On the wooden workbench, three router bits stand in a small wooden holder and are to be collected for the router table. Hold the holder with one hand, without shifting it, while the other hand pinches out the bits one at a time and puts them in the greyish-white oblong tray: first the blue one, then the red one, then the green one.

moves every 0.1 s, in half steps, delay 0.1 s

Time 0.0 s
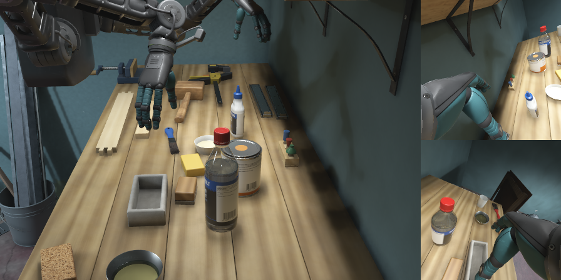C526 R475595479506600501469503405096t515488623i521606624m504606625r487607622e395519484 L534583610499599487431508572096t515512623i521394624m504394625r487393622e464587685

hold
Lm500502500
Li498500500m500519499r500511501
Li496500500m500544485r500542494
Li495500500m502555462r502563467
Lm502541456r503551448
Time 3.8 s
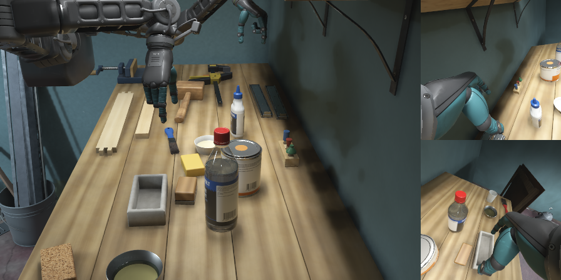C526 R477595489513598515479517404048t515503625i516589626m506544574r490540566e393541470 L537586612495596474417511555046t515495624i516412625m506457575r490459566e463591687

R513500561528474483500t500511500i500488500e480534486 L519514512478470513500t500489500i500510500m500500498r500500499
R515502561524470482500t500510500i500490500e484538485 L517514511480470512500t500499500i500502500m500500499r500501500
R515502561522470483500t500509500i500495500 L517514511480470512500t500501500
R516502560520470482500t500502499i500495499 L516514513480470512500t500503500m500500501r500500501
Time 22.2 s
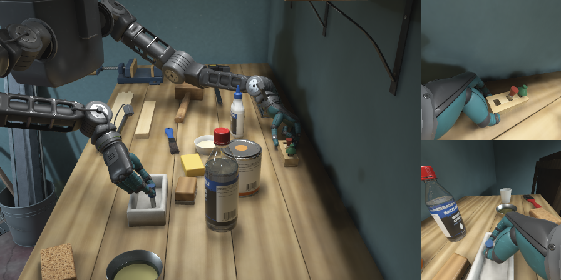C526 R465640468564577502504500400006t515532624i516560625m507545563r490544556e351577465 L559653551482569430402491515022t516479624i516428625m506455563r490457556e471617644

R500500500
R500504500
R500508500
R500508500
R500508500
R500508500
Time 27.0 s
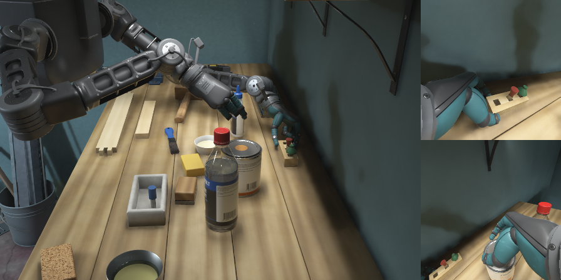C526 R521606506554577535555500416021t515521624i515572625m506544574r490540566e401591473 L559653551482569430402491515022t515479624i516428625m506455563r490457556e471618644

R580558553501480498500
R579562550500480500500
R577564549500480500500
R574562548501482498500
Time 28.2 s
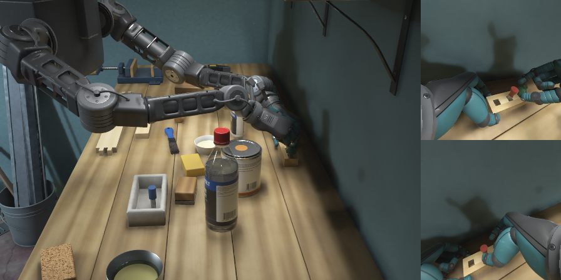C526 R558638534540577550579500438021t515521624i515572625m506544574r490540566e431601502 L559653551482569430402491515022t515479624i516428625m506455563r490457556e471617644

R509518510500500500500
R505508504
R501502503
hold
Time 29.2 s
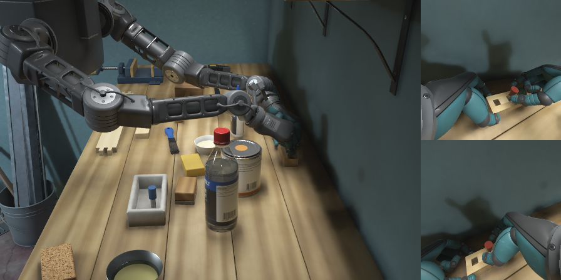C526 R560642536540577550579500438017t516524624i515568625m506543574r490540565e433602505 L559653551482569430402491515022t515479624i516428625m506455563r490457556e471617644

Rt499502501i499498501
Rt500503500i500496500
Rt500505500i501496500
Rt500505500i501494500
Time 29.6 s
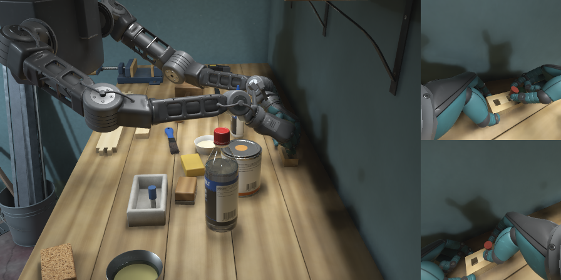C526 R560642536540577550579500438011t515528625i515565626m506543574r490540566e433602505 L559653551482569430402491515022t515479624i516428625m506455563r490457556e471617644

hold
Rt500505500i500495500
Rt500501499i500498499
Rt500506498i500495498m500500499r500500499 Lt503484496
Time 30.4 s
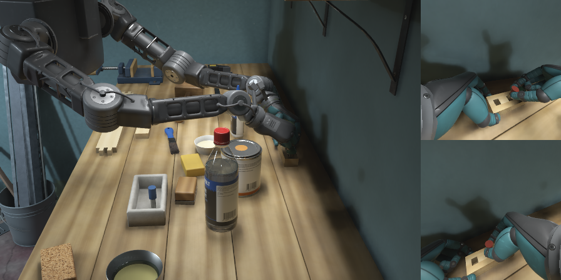C526 R560642536540577550579500438003t515533624i516559625m506544572r490540564e433602505 L559653551482569430402491515022t516479624i516428625m506455563r490457556e471617644

Rt501511497m500500497
Ri501490497m500500497r500500497
hold
R500494500m500500497r500501497
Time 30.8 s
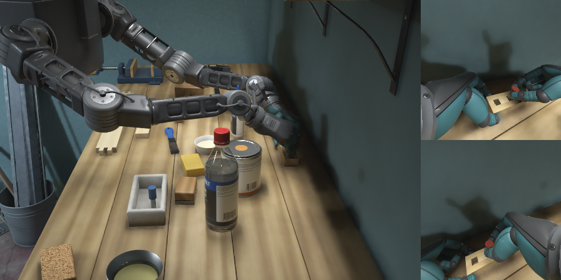C526 R560642536540577550579500438003t515534624i516559625m506544568r490540560e433602505 L559653551482569430402491516022t517479624i516428625m506455563r490457556e471617644

R500480500
R501460498
R501444498i502489497m500500497r500501498
R493428495500504500500e498470478 Lt501484497
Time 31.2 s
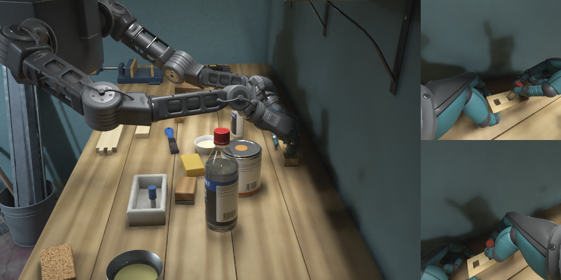C526 R560637536540577550579500438002t515534624i516559625m506544566r490541558e433601504 L559653551482569430402491516022t517479624i516428625m506455563r490457556e471617644

R483410489500510500500
R467406474500514500500t502511497m500501498r500501499
R448414463500516500500
R429430451500516500500
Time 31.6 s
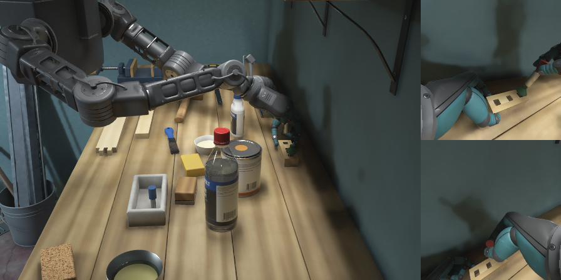C526 R555620533543577547574500433002t515534624i516558626m506545563r490543556e431595498 L559653551482569430402491516022t516479624i516428625m506455563r490457556e471617644

R417446442500516500500e438486429
R412464438500516500500e429488430
R409476437500516500500
R405484435501516503500
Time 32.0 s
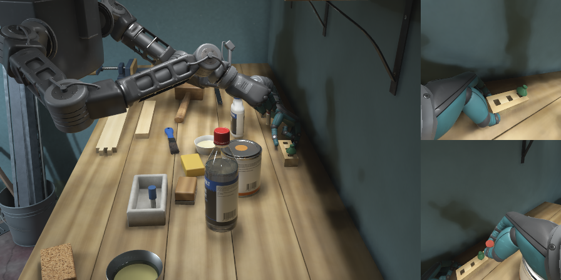C526 R539609521549577542566499424003t515534624i516558626m506545562r490543556e419592485 L559653551482569430402491516022t516479624i516428625m506455563r490457556e471617644

R406488433501516503500
R406488433502516501500
R406492433500514500500
R406496433500514500500e403478458
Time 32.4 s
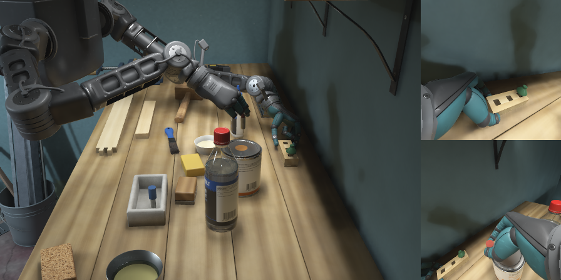C526 R520606508554576536556500417003t515534624i516558626m506545562r490543556e402592473 L559653551482569430402491516022t516479624i516428625m506455563r490457556e471617644

R406498433499516502500e400472464
R406502433501516503500e399472472
R406504433502516501500e395468479
R408508434500516500500e392460484
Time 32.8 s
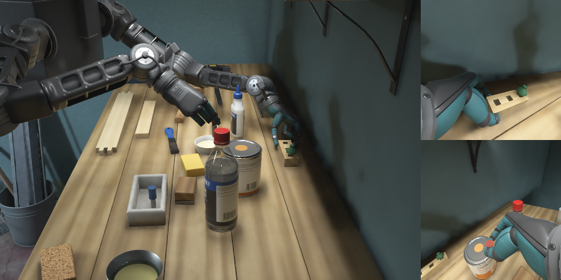C526 R501606494557577530547500412003t515534624i516558626m506545562r490543556e382587466 L559653551482569430402491516022t516479624i516428625m506455563r490457556e471617644

R408510434500516500500
R408514434499516502500
R408516434500516500500
R409524437500516500500
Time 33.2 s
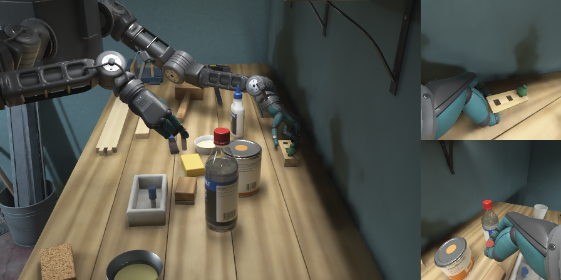C526 R482608480560577523537499407002t515534624i516558626m506545562r490543556e360578464 L559653551482569430402491516022t516479624i516428625m506455563r490457556e471617644

R412532438502516501500
R422540446501516503500
R437548457499514502500
R454554469500510500500
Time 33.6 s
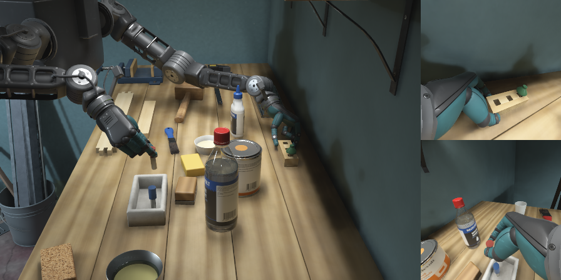C526 R465615468562577517526500403002t515534624i516558626m506545562r490543556e341566468 L559653551482569430402491516022t516479624i516428625m506455563r490457556e471617644

R471556480500508500500
R485548490500506500500
R495538496
R499524497500502500500
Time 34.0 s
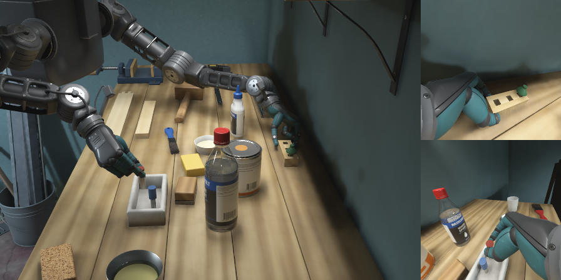C526 R460626464563576513521500402002t515534624i516558626m506545562r490543556e338564470 L559653551482569430402491515022t516479624i516428625m506455563r490457556e471617644

R498512499
R500502500
hold
hold
hold
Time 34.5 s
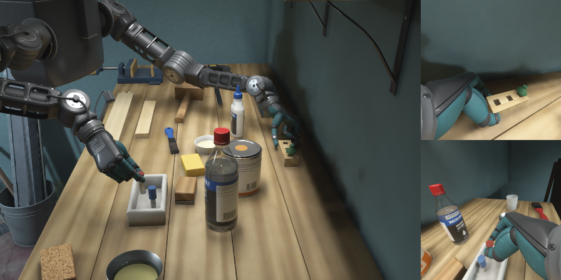C526 R460628464563577513520500402002t515534624i516558626m506545562r490543556e339565469 L559653551482569430402491515022t516479624i516428625m506455563r490457556e471617644

R501514498
R500528496
R499542497
R499544497t503510497i501489496
R500542500
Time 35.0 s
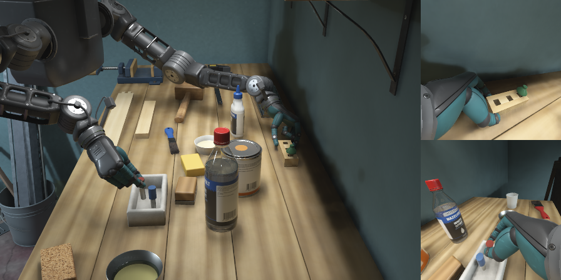C526 R460633464563577513520500402002t515534624i516558626m506545562r490543556e340566469 L559653551482569430402491515022t516479624i516428625m506455563r490457556e471617644

R500536500
R500528500
R498520499
R500510500
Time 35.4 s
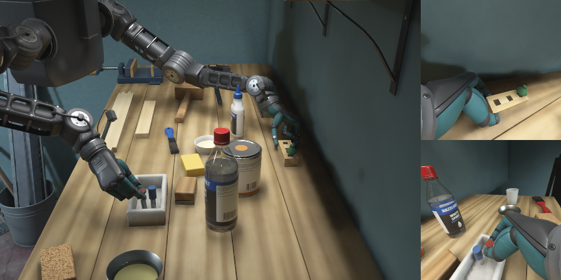C526 R460641464563577513520500402003t517534624i516558625m507545562r490543556e342569468 L559653551482569430402491515022t516479624i516428625m506455563r490457556e471617644

hold
hold
hold
R500500500t500511497
R500504500 Lt500484496
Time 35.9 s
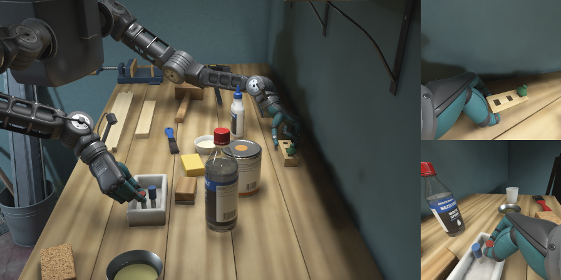C526 R460642464563577513520500402003t517534624i516558625m507545562r490543556e343569467 L559653551482569430402491515022t516479624i516428625m506455563r490457556e471617644

R500508500
R500510500
R500508500
R500498500
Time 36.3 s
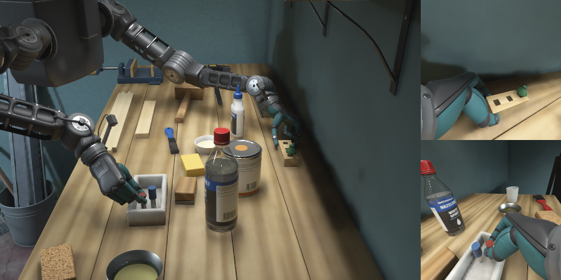C526 R460643464563576513521500402003t516534624i516558625m507545562r490543556e343570467 L559653551482569430402491515022t515479624i516428625m506455563r490457556e471617644

hold
R498498499
hold
hold
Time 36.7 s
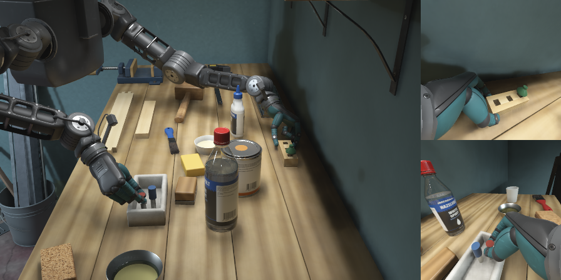C526 R460643464563577513520500402002t516534624i516558625m507545562r490543556e343570467 L559653551482569430402491515022t515479624i516428625m506455563r490457556e471617644

hold
Rt500507498i501494498
Rt500502500i500498500 Lt502484497
Rt500498500i500501500
Rt500496500i499503500
Rt500494499i499507499m500500501r500500501
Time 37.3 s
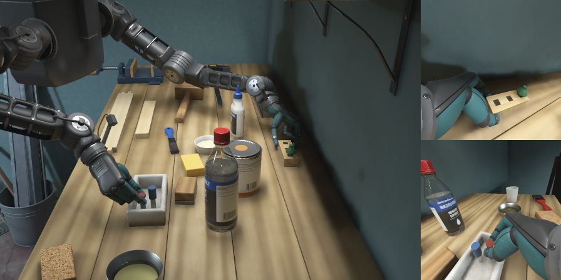C526 R460643464563577513520500402004t515533625i516559626m507545562r490543556e343569467 L559653551482569430402491515022t515479624i516428625m506455563r490457556e471617644

Rt500492500i499510500m500499505r500499505
Rt500495500i500507500m500499504
Rm500499507r500499505
Rr500499505
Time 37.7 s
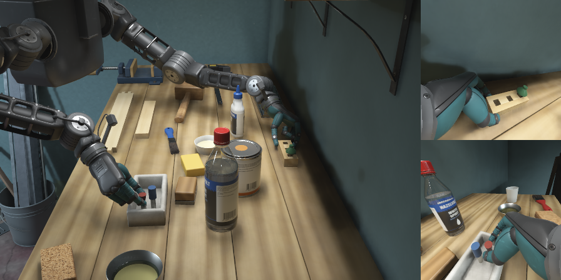C526 R460643464563577513520500402016t515525624i515568625m507544566r490542560e343569467 L559653551482569430402491515022t515479624i516428625m506455563r490457556e471617644

Rm500500504r500499505
Rm500500502r500499504
Rm500500502
Rm500500502
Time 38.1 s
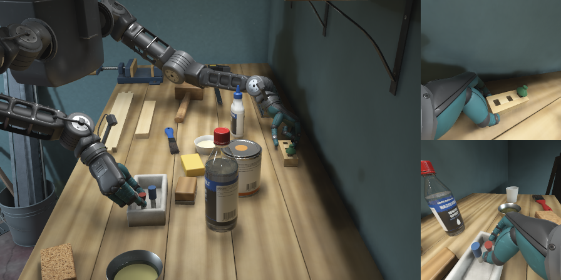C526 R460643464563577513520500402016t515525624i515568625m507543571r490541566e343569467 L559653551482569430402491515022t515479624i516428625m506455563r490457556e471617644

Rm500500502
Rm500500502
R500494500
R500478500
R500460500
R502442501500498500500
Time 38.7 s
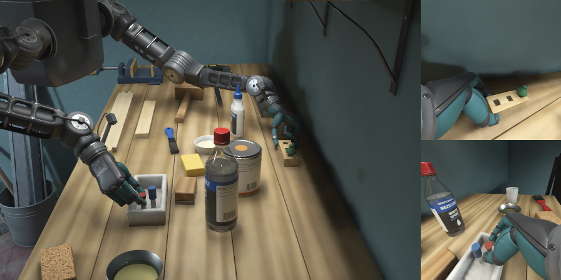C526 R460641464563577513520500402016t515525624i515568625m507543574r490540566e342569468 L559653551482569430402491515022t515479624i516428625m506455563r490457556e471617644

R504424501500496500500t500493500i500508500
R507408503499492502500
R514398508499490502500
R522394511499490502500t500497500
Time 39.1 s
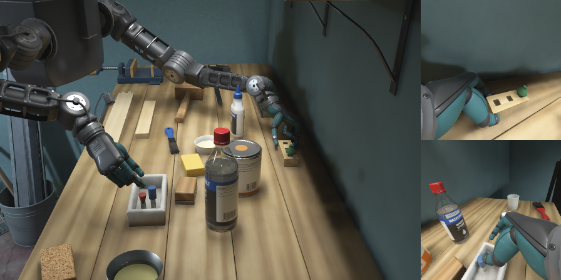C526 R460627464562577515523500403024t515520624i515574625m507543574r490540566e338564469 L559653551482569430402491515022t515479624i516428625m506455563r490457556e471617644

R532394517499490502500
R544400525499490504500
R556410532497488503500
R567422539497488501500 Lt503483497
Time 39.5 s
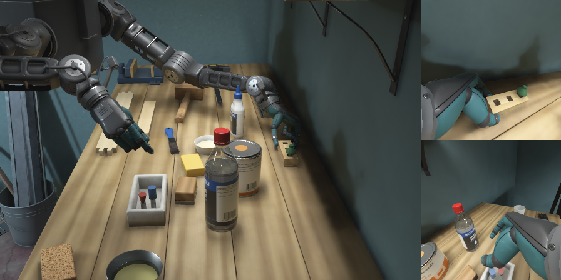C526 R466606468560578518530499404027t515518624i515576625m507543574r490540566e340564469 L559653551482569430402491515022t515479624i516428625m506455563r490457556e471617644

R577434545499490502500
R586448550499490502500
R592462555499490502500e630558490
R594476556497490501500
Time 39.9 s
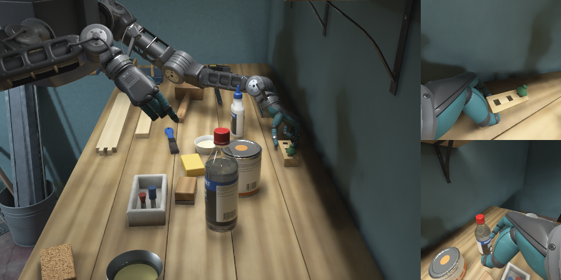C526 R481592477557579522537499407027t515517624i515576625m507543574r490540566e359576464 L559653551482569430402491515022t516479624i516428625m506455563r490457556e471617644

R596486556497490501500
R596500556499490502500
R596512556499490502500
R594526556499490502500
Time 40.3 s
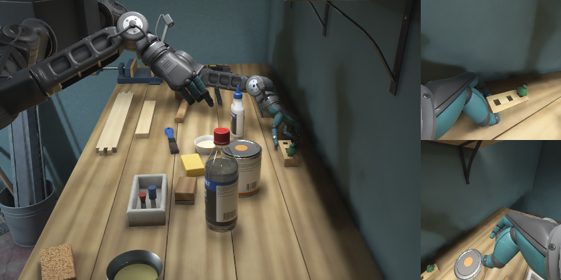C526 R500588488554580525544499410027t515517624i515576625m507543574r490540566e384584466 L559653551482569430402491516022t516479624i516428625m506455563r490457556e471617644

R591538554497490501500
R586548550498490499500
R582556549498488499500e564518535
R577566545499490502500
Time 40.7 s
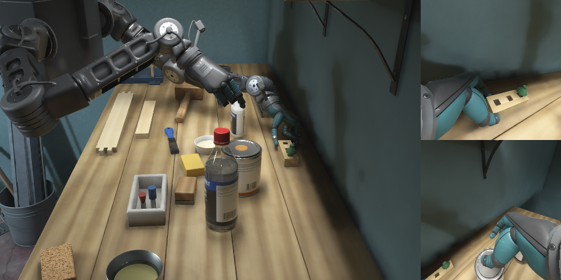C526 R518595499551581529550499414027t515517624i515576625m507543574r490540566e403590473 L559653551482569430402491516022t516479624i516428625m506455563r490457556e471617644

R573570543499490502500
R571576543499490502500
R570578542499490502500
R570578542499490502500
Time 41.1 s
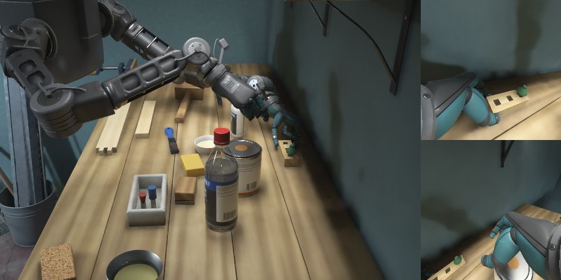C526 R534610508547582532557500418027t515517624i515576625m507543574r490540566e414594482 L559653551482569430402491516022t516479624i516428625m506455563r490457556e471617644

R568578541497490501500
R562576539498490499500e545514550
R557570535500490500500
R550564530500492500500
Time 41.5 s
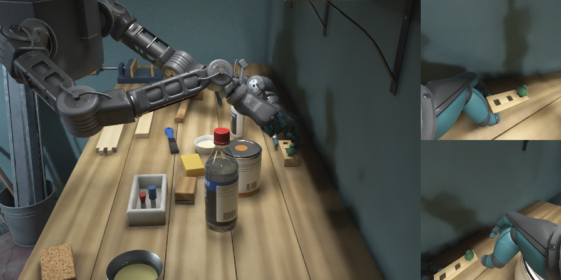C526 R547626517543583534563500422027t515517624i515576625m507543574r490540566e424599492 L559653551482569430402491516022t516479624i516428625m506455563r490457556e471617644

R545558528499494502500
R536554524
R529544520500498500500
R523540518
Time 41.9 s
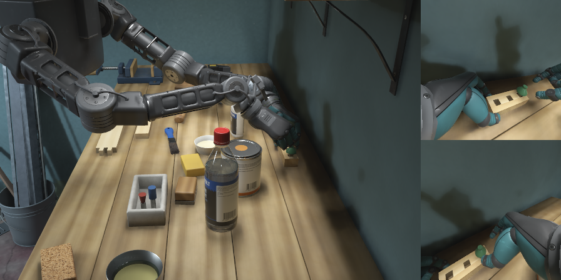C526 R556638523541584536566500425027t515517624i515576625m507543574r490540566e431601502 L559653551482569430402491516022t516479624i516428625m506455563r490457556e471617644

R518532515
R513524511
R506516507
R504508501
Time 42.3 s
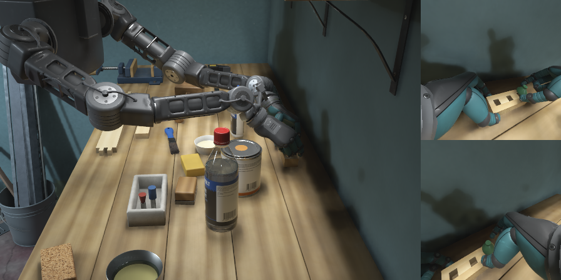C526 R560645526540584537567500426027t515517624i515576625m507543574r490540566e434602508 L559653551482569430402491516022t516479624i516428625m506455563r490457556e471617644

hold
hold
hold
R498498499t500503500i500498500
R496500499t500508499i500493499m500500498r500500498
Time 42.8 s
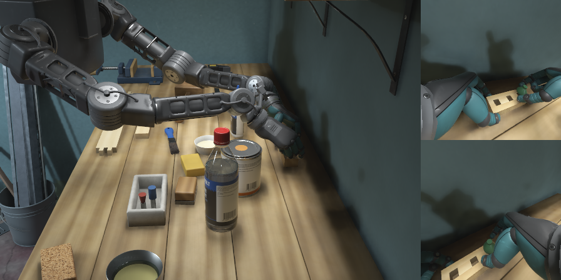C526 R561646526541584536567500425027t515517624i515576625m507543574r490540566e435603509 L559653551482569430402491516022t516479624i516428625m506455563r490457556e471617644

Rt500511500i500490500m499500500r501500500
Rt500511500i500489500r500500501
Rt500509500i500490500m500500501r500500501
Rt500500499i500499500
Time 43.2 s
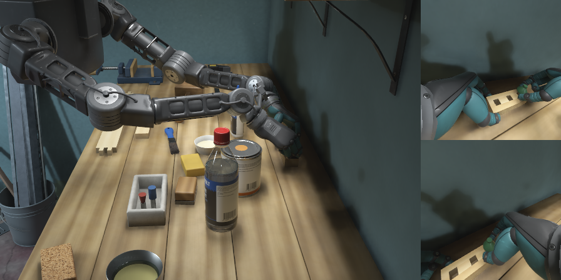C526 R560646526541584536567500425014t515526624i515568625m506543573r490540566e434603509 L559653551482569430402491516022t517479624i516428625m506455563r490457556e471617644

Rt501503498i501496498m500500499r500500498 Lt500484496
Rt501507498i502491497m500500497r500500497
Rt501509498r500500497
R500498500t501510498i501491498m500500497r500500497
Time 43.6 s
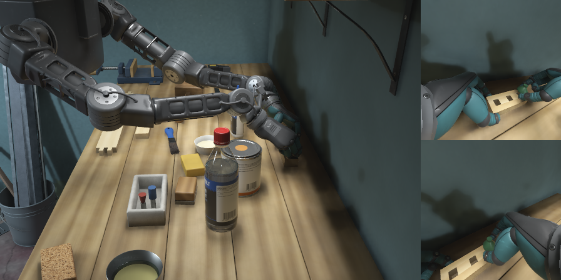C526 R560646526541584536567500425012t515527624i516566625m506543573r490540565e434603509 L559653551482569430402491516022t516479624i516428625m506455563r490457556e471617644

Rm500500497r500500497
Ri500491498m500500497r500500497
Ri501490497m500500497r500500497
Rt502507499i501492498m500500497r500501497
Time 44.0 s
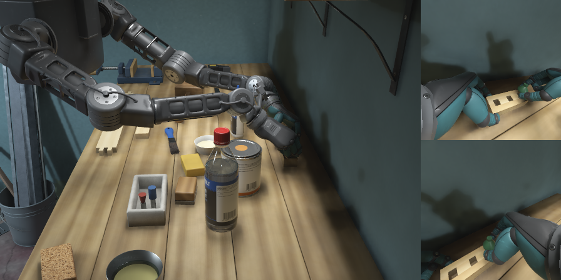C526 R560646526541584536567500425010t515529624i516565625m506543569r490540561e434603509 L559653551482569430402490516022t515479624i516428625m506455563r490457556e471617644

Rt501503500i500496499m500500497
Ri499502501m500501498r500501499
Rt499501500i499501501m500501500
Rt500502500r500500501 Lt502484496
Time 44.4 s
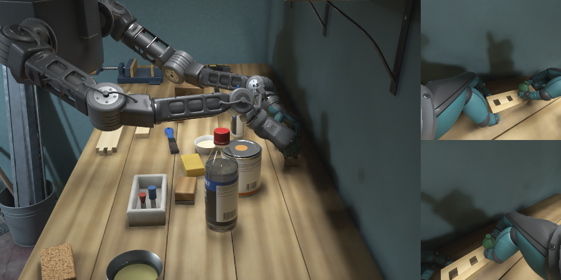C526 R560646526541584536567500425006t516532624i516561624m506544565r490541558e434603509 L559653551482569430402491515022t515479624i516428625m506455563r490457556e471617644

Ri500497500
Rm500500501
Rt500502499i501496499
Rt500503499i501496499m500500501
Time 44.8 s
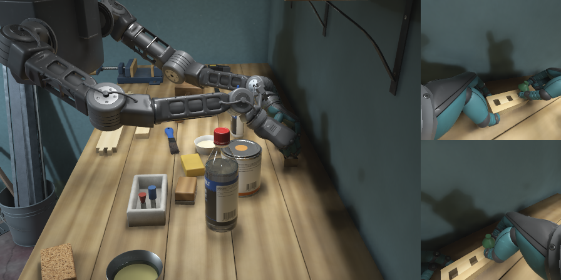C526 R560646526541584536567500425006t515532624i515561625m507544566r490541559e434603509 L559653551482569430402491515022t516479624i516428625m506455563r490457556e471617644

Rt500504499
hold
hold
Rt500502500i500499500
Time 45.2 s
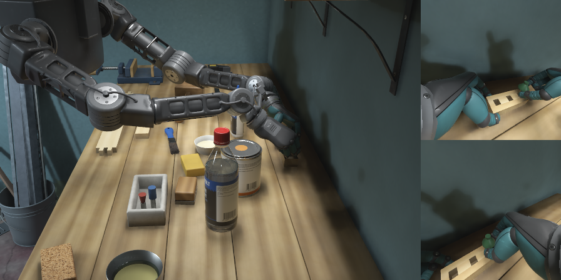C526 R560646526541584536567500425004t515533623i516560625m507544566r490542559e434603509 L559653551482569430402491515022t516479624i516428625m506455563r490457556e471617644

Rt500499500i500499500
Rt500498500i500502500
Rt500496500i500504500
Rt500490500i500511500m500500502r500500501
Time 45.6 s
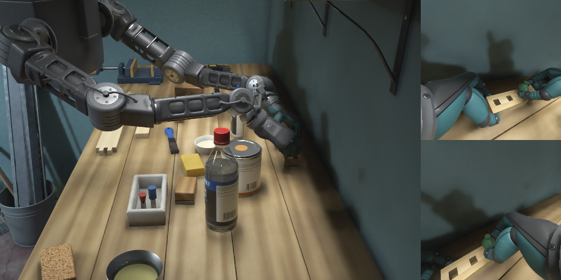C526 R560646526541584536567500425007t515531624i516561625m507544566r490542559e434603509 L559653551482569430402491515022t516479624i516428625m506455563r490457556e471617644

Rt500488500i499514500m500499503r500499504
Ri499510500m500499504r500499505
Ri499504500m500500505r500499505
Rt500499501m500500504
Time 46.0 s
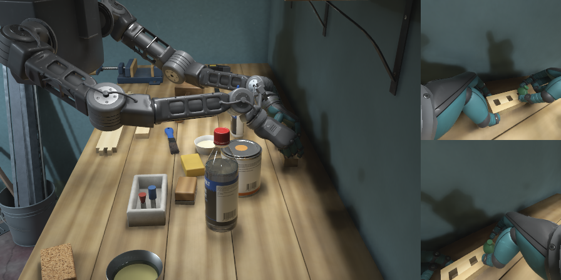C526 R560646526541584536567500425024t515520624i515575625m507543570r490540563e434603509 L559653551482569430402491515022t516479624i516428625m506455563r490457556e471617644

Rm500500503r500500502
hold
hold
R497498503
R494496504t500507500i500495501
